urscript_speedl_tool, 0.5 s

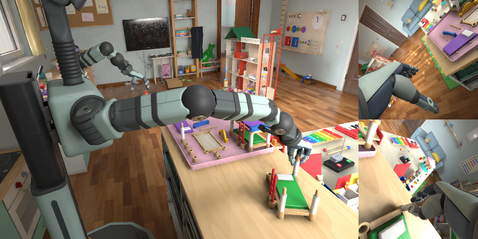R 378 489 660, 3 100 -2, 93 -2 36, 10, tips 12 26 104, 20 45 105, 5 52 106, -8 36 46. L -243 368 1232, -1 100 0, -87 -1 -49, 81, tips 13 10 103, 18 -89 104, 3 -89 105, -11 -90 102. Base. Camera 572, -3 42 91, 100 6 0

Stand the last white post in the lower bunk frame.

speedl(in_tool([0.000, 0.000, 0.000, 0.00, 0.00, 0.00]), a=5) # right
rq_move(161) # right
set_thumb([0.001, -0.018, 0.001]) # right
set_index([0.000, 0.027, 0.000]) # right
set_middle([0.000, 0.018, -0.001]) # right
set_ring([0.000, -0.004, 0.014]) # right
speedl(in_tool([0.000, 0.000, 0.000, 0.00, 0.00, 0.00]), a=5) # left
rq_move(0) # left
set_thumb([0.000, 0.000, 0.000]) # left
set_index([0.000, 0.000, 0.000]) # left
set_middle([0.000, 0.000, 0.000]) # left
set_ring([0.000, 0.000, 0.000]) # left
set_base([0.000, 0.000, 0.000])
